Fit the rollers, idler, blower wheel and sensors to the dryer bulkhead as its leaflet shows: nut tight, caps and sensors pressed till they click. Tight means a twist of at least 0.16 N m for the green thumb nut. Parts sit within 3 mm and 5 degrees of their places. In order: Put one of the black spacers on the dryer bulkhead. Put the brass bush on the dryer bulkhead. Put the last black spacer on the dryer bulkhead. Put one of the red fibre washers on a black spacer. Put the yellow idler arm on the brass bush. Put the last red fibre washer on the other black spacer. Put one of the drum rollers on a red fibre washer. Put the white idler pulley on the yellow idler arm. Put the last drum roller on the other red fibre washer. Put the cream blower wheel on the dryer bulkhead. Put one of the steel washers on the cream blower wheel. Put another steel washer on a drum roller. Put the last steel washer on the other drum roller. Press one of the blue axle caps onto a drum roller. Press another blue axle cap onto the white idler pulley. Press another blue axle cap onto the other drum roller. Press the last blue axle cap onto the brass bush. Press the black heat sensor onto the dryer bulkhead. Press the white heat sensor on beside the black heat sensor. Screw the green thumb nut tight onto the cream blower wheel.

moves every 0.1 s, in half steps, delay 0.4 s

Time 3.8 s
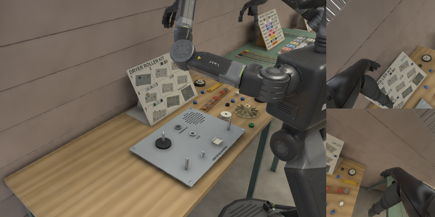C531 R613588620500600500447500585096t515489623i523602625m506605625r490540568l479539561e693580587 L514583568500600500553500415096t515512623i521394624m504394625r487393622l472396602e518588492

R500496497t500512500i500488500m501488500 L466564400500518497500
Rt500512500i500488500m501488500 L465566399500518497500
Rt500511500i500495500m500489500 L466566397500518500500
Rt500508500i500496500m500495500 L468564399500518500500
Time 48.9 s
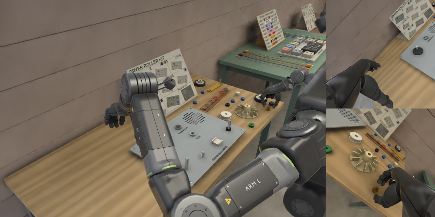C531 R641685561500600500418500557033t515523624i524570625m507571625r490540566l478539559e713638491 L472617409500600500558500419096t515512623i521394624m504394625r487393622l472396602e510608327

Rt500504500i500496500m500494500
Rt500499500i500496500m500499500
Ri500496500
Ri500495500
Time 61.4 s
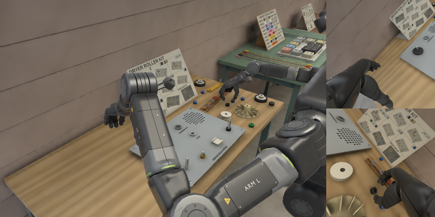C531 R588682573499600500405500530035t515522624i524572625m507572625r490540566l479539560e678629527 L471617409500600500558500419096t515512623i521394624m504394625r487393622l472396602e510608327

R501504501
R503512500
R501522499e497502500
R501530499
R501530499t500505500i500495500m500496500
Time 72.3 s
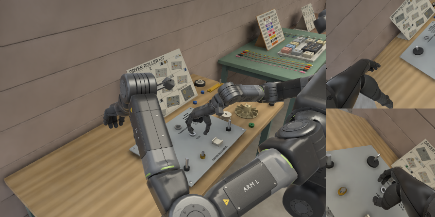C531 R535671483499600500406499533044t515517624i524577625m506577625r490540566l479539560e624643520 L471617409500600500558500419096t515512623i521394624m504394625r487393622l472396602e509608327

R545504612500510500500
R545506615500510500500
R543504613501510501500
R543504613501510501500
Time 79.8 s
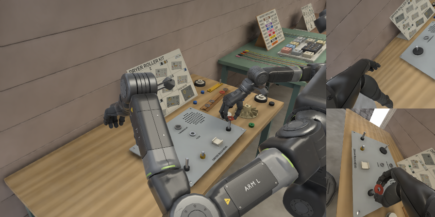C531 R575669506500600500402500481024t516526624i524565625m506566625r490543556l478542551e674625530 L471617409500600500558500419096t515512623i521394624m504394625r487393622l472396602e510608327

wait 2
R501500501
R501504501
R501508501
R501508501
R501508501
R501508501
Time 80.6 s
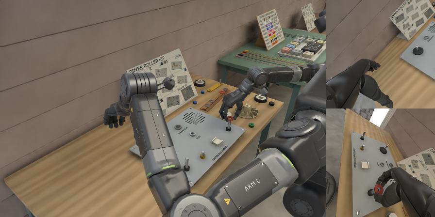C531 R574669506500600500402500481024t516526624i524565625m506566625r490543556l478542551e674625530 L471617409500600500558500419096t515512623i521394624m504394625r487393622l472396602e510608327

R500508500
R500508500
R501506499
hold
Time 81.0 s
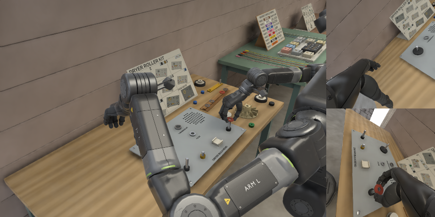C531 R574671506500600500402500481024t516526624i524565625m506566625r490543556l478542551e674625530 L471617409500600500558500419096t515512623i521394624m504394625r487393622l472396602e510608327

hold
hold
R501504501
R501510501
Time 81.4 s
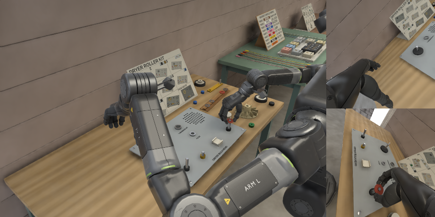C531 R574673506500600500402500481024t516526624i524565625m506566625r490543556l478542551e674626529 L471617409500600500558500419096t515512623i521394624m504394625r487393622l472396602e510608327

R501518501
R500522500
R500526500
R500526500
R503526500
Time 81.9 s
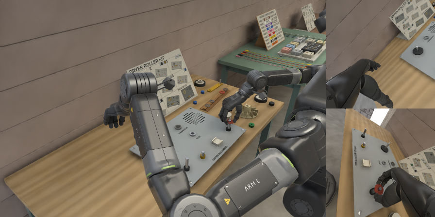C531 R575674506500600500402500481024t516526624i524565625m506566625r490543556l478542551e674626529 L471617409500600500558500419096t515512623i521394624m504394625r487393622l472396602e510608327

R501522499
R500514500
R500508500t501512497i499494498m500493498
R501504501t500504499i500498499m500498499
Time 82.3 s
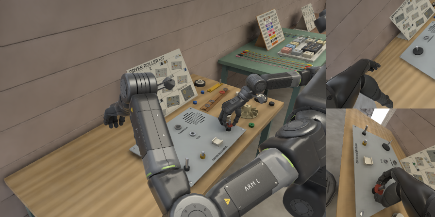C531 R574679506500600500402500481024t516526624i524565625m506566625r490543556l478542551e674628529 L471617409500600500558500419096t515512623i521394624m504394625r487393622l472396602e510608327

Rt500499500i500501500m500501500
Rt500499500i500501500m500501500
Rt500499500i500502500m500502500
Rt500498500i500502500m500502500
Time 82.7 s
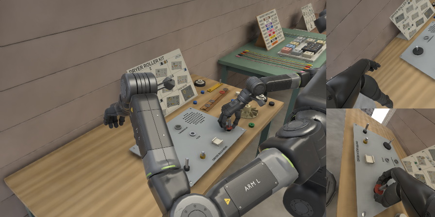C531 R574682506500600500402500481025t516526624i524565625m506566625r490543556l478542551e674629528 L471617409500600500558500419096t515512623i521394624m504394625r487393622l472396602e510608327

Rt500495500i500507500m500506500r500499501l500499501
Rt500494500i499508500m500507500r500499502
Rt500496500r500498506l500499504
R500500500r500499504l500499504
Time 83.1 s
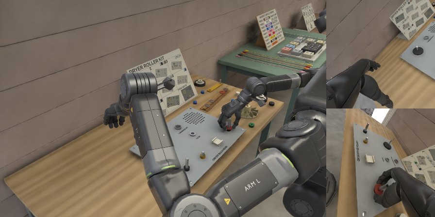C531 R575682506500600500402500481029t515523624i525567625m506568625r490543556l478542551e674629528 L471617409500600500558500419096t515512623i521394624m504394625r487393622l472396602e510608327

R500494500500504500500l501499506
R500484500500508500500r500498503l500500503
R501476501500516500500r500498504l500500503e501490504
R503474500500528500500l500500502
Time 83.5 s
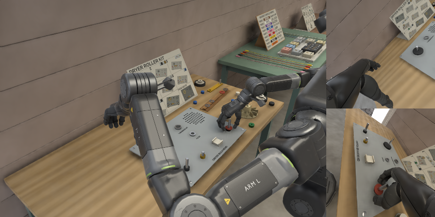C531 R575682506500600500402500481041t515518624i524575625m506575625r490541558l478541552e674629528 L471617409500600500558500419096t515512623i521394624m504394625r487393622l472396602e510608327

R501474499500538500500r500500502l501499502
R500474500500540500500r500501501
R500474500500542500500r500501501
R500474500500542500500r500501501
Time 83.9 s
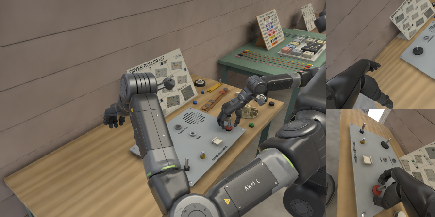C531 R574680506500600500401500488043t515518624i524576625m506576625r490539564l478540558e674629528 L471617409500600500558500419096t515512623i521394624m504394625r487393622l472396602e510608327

R500472500500536500500
R501474501501524499500
R501478501501514499500
hold
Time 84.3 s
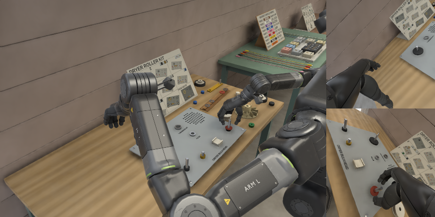C531 R574675506500600500401500512043t515518624i524576625m506576625r490540565l479539560e674630528 L471617409500600500558500419096t515512623i521394624m504394625r487393622l472396602e509608327

hold
hold
hold
Rt499497501i499505501m499496498
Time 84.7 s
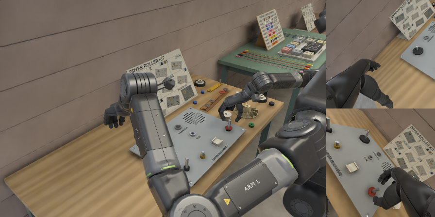C531 R575671506500600500405500530043t515518624i524576625m506576625r490540566l479539560e671631528 L471617409500600500558500419096t515512623i521394624m504394625r487393622l472396602e509608327

Rt499488502i497514502m499483488
Rt500478500i495524500m499470468
Rt501475498i495522498m500474459
Rt501482497i495515497m501486467
Ri496507498m501499483
Rt500497499m501500492
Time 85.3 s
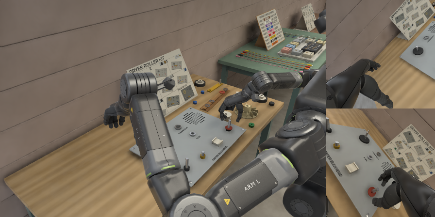C531 R575670506500600500405500531049t514510626i522586627m506564617r490540566l479539560e671631528 L471617409500600500558500419096t515512623i521394624m504394625r487393622l472396602e509608327

Rm500500495
Rm500499497
R501498501
R507488507
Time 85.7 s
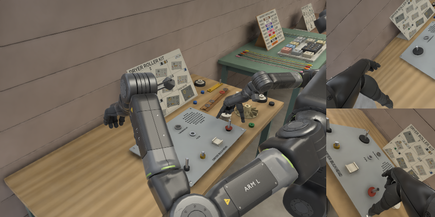C531 R575670506500600500405500531071t515489623i516605624m506544578r490540566l479539560e671631528 L471617409500600500558500419096t515512623i521394624m504394625r487393622l472396602e509608327

R515478519
R533474543500506500500
R552480569500514500500t500507502i500498501
R568488587500522500500t500512501i500492501
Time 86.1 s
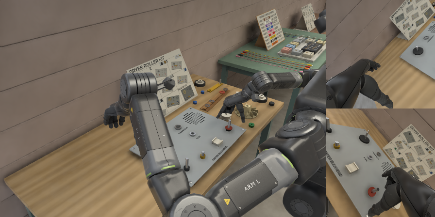C531 R575670506500600500405500531071t515488623i515605624m506544574r490540566l479539560e671631528 L471617409500600500558500419096t515512623i521394624m504394625r487393622l472396602e509608327

R574496596499524501500t500515500i500488501
R576502598499526501500t500511497i500488498
R575506600500528500500t500509492i500488491
R575508597500528500500t500512484i500487484
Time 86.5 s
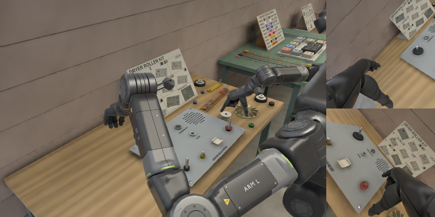C531 R581666516500600500407500536067t515491624i515603625m506544574r490540566l479539560e678624529 L471617409500600500558500419096t515512623i521394624m504394625r487393622l472396602e509608327

R575510600500528500500i501489485
R575510597500526500500t500511490i501491491
R573508598501528499500t499502499i500499500
R575508600501528499500t500499499i500498499
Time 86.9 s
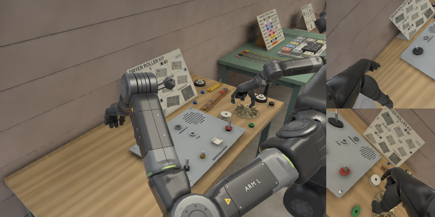C531 R596667535500600500415500552041t516508619i515585620m506544574r490540566l479539560e694608525 L472617409500600500558500419096t515512623i521394624m504394625r487393622l472396602e509608327

R573508598500528500500t501502499i501498499
R575510597500528500500t501504498i501495498
R574508596500526500500t500500499i500499500
R573508598501526499500t500501499
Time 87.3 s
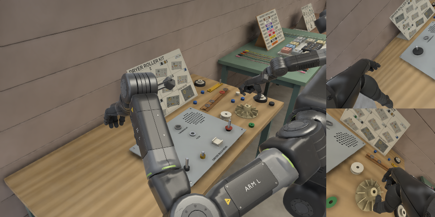C531 R609669552500600500424500565026t516518608i516575608m506544574r490540566l479539560e701596521 L472617409500600500558500419096t515512623i521394624m504394625r487393622l472396602e510608327

R572508597501526499500t500503499i500497499m500500499r500500499l500500499
R567508588501524499500t500501500i500501500m500500501r499500500l501500500
R557506575501518501500i500499500m500500501l501500500
R542504556t500500501i499502501r500500501l500500501
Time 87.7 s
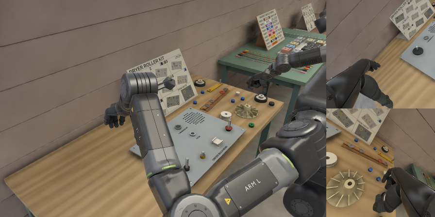C531 R623671571500600499437500578023t516520606i517572607m506544574r490540566l479539560e702591519 L472617409500600500558500419096t515512623i521394624m504394625r487393622l472396602e509608327

R529502539501504499500i500501500
R515500522m500500499
hold
hold
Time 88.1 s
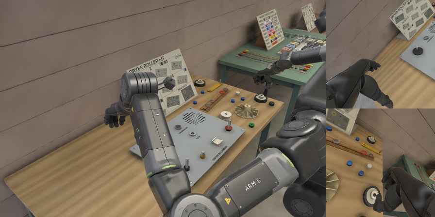C531 R637672589499600500451500587022t516520606i517572607m506543575r490540566l479539559e702592519 L472617409500600500558500419096t515512623i521394624m504394625r487393622l472396602e509608327

hold
hold
hold
R499498499
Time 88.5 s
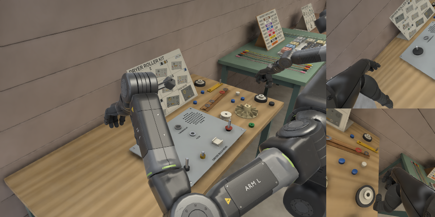C531 R640673593500600500452500587022t516521607i517573607m506544574r490540566l479539560e701594520 L472617409500600500558500419096t515512623i521394624m504394625r487393622l472396602e509608327

R497498497
hold
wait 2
B501498503
B505490515
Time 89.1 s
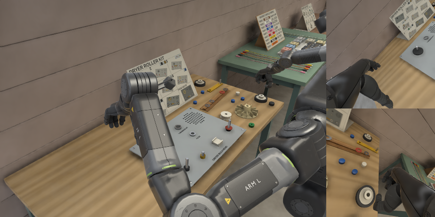C531 R640673593500600500451500587022t516521607i517573607m506544574r490540566l479539560e701594520 L472617409500600500558500419096t515512623i521394624m504394625r487393622l472396602e509608327

B511479532
B517468548
B521460558
R501506510 B524456565
B525455567
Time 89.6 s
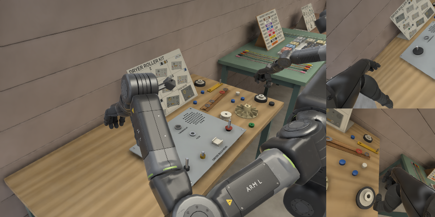C531 R637672594500600501450500587022t516521607i517573607m506544574r490540566l479539560e700593523 L472617408500600501560500420096t515512623i521394624m504394625r487393622l472396602e511608327

B523459562
B519466551
B513476537
B507487520
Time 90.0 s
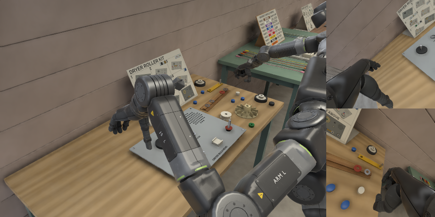C531 R614673611500600500439500579022t516521607i517573607m506543574r490540566l479539560e684594553 L477617404500600500570500429096t515512623i521394624m504394625r487393622l472396602e529608329

hold
hold
hold
hold
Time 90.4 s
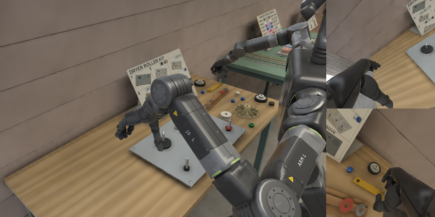C531 R583673627500600500426500567022t516521607i517573607m506544574r490540566l479539560e664593578 L483617400500600500581500442096t515512623i521394624m504394625r487393622l472396602e547608332

hold
hold
hold
hold
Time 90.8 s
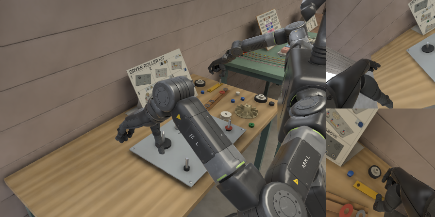C531 R579672627500600501425500566022t516521607i517573607m506544574r490540566l479539560e662593580 L484617397500600501583500444096t515512623i521394624m504394625r487393622l472396602e548608333

R500498497
R500510500
R501528501
R500552503
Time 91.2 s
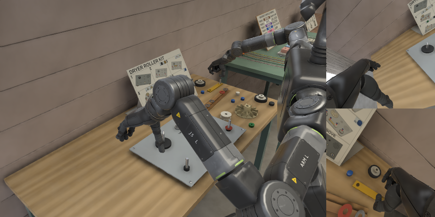C531 R579673628500600500425500566022t516521607i517573607m506544574r490540566l479539560e662593580 L484617398500600500582500443096t515512623i521394624m504394625r487393622l472396602e548608333

R501568504
R500576503
R501568501
R500552500
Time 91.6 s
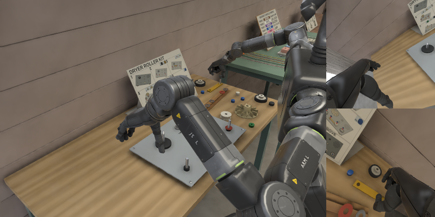C531 R580675628500600500425500566022t516521607i517573607m506544574r490540566l479539560e662595580 L484617398500600500582500443096t515512623i521394624m504394625r487393622l472396602e548608333

R500534500
R499516499
hold
hold
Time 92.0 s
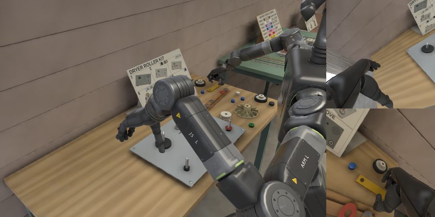C531 R580689628500600500425500566022t516521607i517573607m506544574r490540566l479539560e659602581 L484617398500600500582500443096t515512623i521394624m504394625r487393622l472396602e548608333

hold
R500500500
hold
R499502499
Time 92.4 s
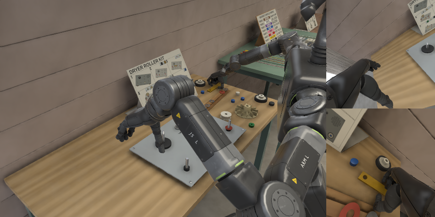C531 R580694628500600500425500566022t516521607i517573607m506544574r490540566l479539560e658606581 L484617398500600500582500443096t515512623i521394624m504394625r487393622l472396602e548608333

R499502499
Rt501505499i500495500
hold
Rt501504500
Ri500495500
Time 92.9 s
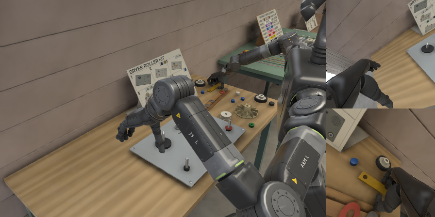C531 R580694628500600500425500566022t516521607i517573607m506544574r490540566l479539560e658606581 L484617398500600500582500443096t515512623i521394624m504394625r487393622l472396602e548608333

Rt500501500
Rt500502500i500495500
Rt500503500i500498500
Rt500499500i500499500
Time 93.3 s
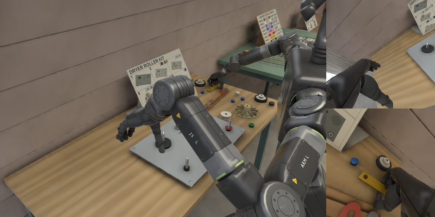C531 R580694628500600500425500566015t517525606i517569607m506543574r490540566l479539560e658606581 L484617398500600500582500443096t515512623i521394624m504394625r487393622l472396602e548608333

R500500500t500503498i501496498m500500499r500500499l500500499
Rt500506497i501493497m500500497r500500497l501500497
R500502500t501509497i502491496
Rm500500497r500500497l501501497
Rt501509497i502490496m500500497r500500497l501500497
R499502499m500500497r500500497
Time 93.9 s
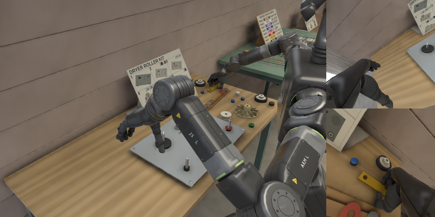C531 R580694628500600500425500566013t517526607i517565608m506543574r490540566l479539560e658606581 L484617398500600500582500443096t515512623i521394624m504394625r487393622l472396602e548608333

Rm500500497r500500497l500500498
R499502499
Rm500500497r500501497l500500498
hold
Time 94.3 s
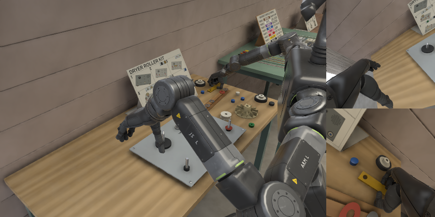C531 R580694629500600500425500566011t518528606i518565608m506543570r490540563l479540557e657606581 L484617398500600500582500443096t515512623i521394624m504394625r487393622l472396602e548608333

Rm500500497l500501498
hold
Rm500501498r499501499
hold
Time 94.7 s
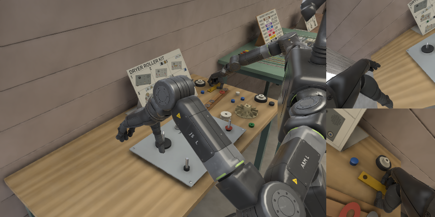C531 R580694629500600500425500566011t518528606i518565608m506544566r490540559l479539553e657606581 L484617398500600500582500443096t515512623i521394624m504394625r487393622l472396602e548608333

Rm500501499l500501499
R499498499r500501499
R496488490
R492476477
R483466450
R475464421
R466468397
